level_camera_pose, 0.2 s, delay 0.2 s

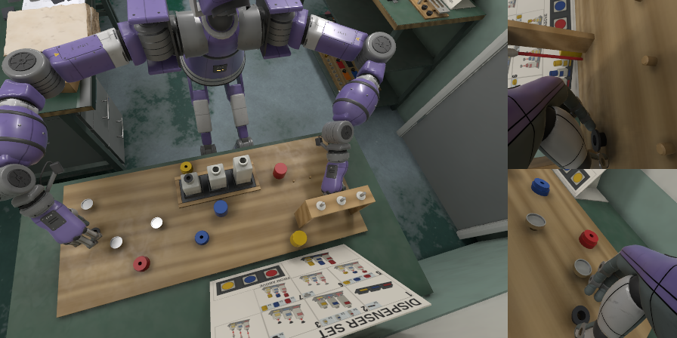R -407 715 131, 0 100 0, 70 0 -71, 38, tips 15 21 125, 24 73 126, 7 73 126, -10 41 66. L 333 737 247, 57 72 -40, 57 0 82, 20, tips 15 -22 124, 15 -71 126, 6 -44 74, -10 -40 66. Base. Camera 766, 6 90 42, 100 -7 0
R398679283500600500570500429038t500500500i500500500m500500500r500500500 L583684312557572460557500582020t500500500i500500500m500500500r500500500 B500500500

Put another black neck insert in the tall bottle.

R398679283500600500570500429037i500499500r500500499 L583684312557572460557500582010t500494500i500509500m501500500
